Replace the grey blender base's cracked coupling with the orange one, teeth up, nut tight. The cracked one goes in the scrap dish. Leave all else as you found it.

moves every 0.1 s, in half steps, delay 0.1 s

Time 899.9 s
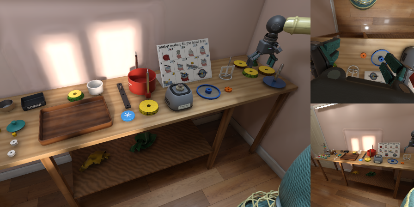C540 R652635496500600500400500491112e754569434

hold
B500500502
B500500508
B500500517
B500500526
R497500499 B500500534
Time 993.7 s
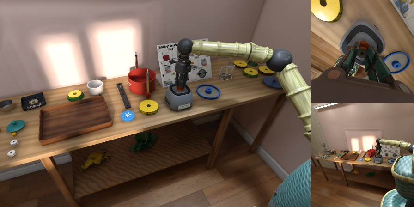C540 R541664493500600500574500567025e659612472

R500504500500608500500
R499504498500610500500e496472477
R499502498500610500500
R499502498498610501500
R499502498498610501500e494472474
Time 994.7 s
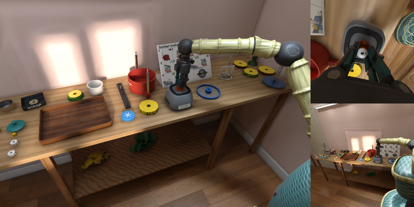C540 R541665493499600500526500403025e656597457

R499502498500608500500e481472460
R499502498500610500500
R499502498500610500500
R497502499500610500500
R497502499500610500500e474480455
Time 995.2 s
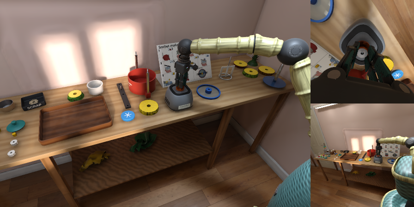C540 R541665493499600501430500428025e651589445

R497502499500610500500
R499502498500608500500
R499502498500608500500
R499502498500608500500e466490450
R499502498500610500500
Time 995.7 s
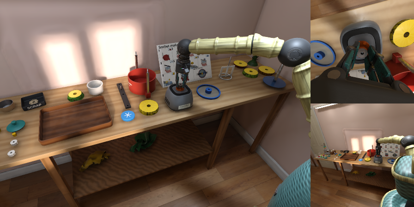C540 R541665493500600500403500523025e642584432

R499502498500610500500
R498502497500610500500
R498502497500604500500e464502454
R498502497500574500500
R499502498500538500500
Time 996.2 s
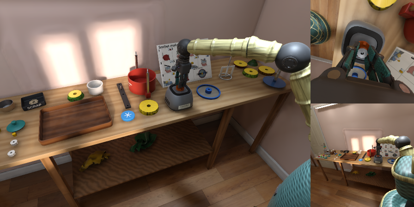C540 R541665493500600500469500595025e633583419

R499502498500514500500
R499502498500504500500
hold
hold
R498502497500498500512
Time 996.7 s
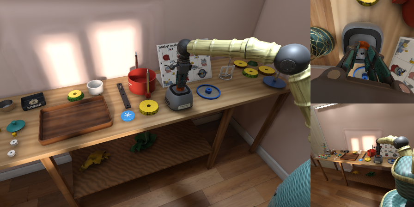C540 R541665493500600500487500599025e631584416

hold
hold
hold
R500498500500478500500
R501498502500436500500
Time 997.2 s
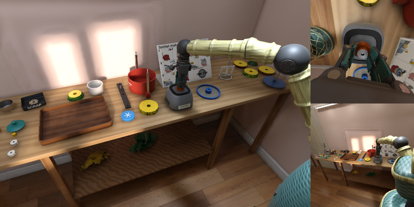C540 R541665493501600500484500599038e631584416

R501500502500402500500
R501500502500390500500e540500553
R500498500502390499500
R500498500502390499500
R499500498500390500500e538510556
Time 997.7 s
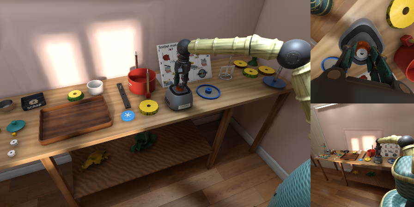C540 R541665493501600501412500547038e639583427

R500500500500390500500
R501500502500390500500
R500498500499390498500e533522555
R500498500499390498500
R501500502500388500500
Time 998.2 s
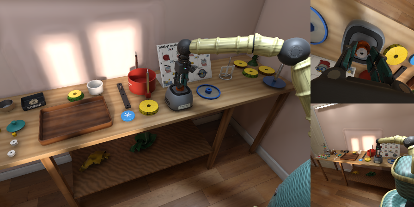C540 R541665493500600501415500447038e648587441

R502502499500390500500
R501498497500390500500e524528549
R500500500500390500500
R501502502500388500500
R499500498500390500500
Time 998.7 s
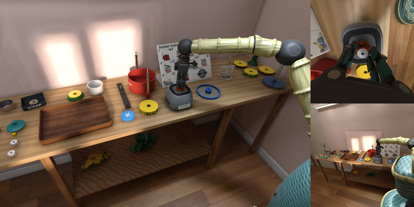C540 R541665493499600500504500400038e655594454

R499498498500390500500e513534539
R500498500500390500500
R501502502500390500500
R500500500500390500500e508534533
R501500497500388500500
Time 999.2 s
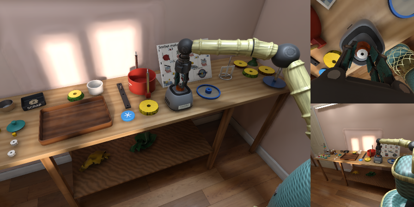C540 R541665493499600499588500453038e658602464

R500500500500390500500
R499500498502392499500e502530522
R501500497502410499500
R500500500500452500500
hold
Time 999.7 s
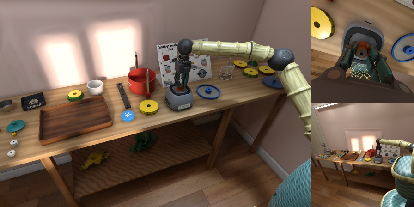C540 R541665493500600500591500542038e659610470

hold
R501500497500500500478
hold
R500500500
hold
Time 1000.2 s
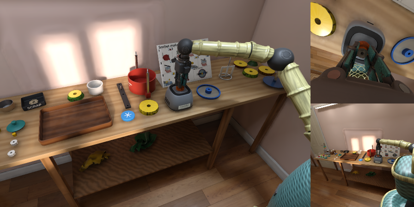C540 R541665493500600500590500544026e659611471

R501500502500518500500
R501500502499560498500
R501500502500596500500e497478483
R501500502500610500500
R501500502500610500500
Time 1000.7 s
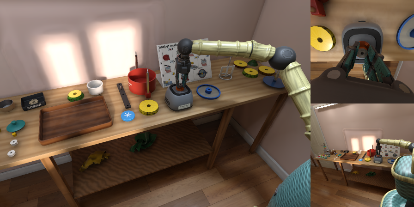C540 R541665493500600499600500495025e659608469

R501500502500610500500e495470473
R501500502502610499500
R501500502500610500500
R501500502499610498500e488470468
R501500502499610498500
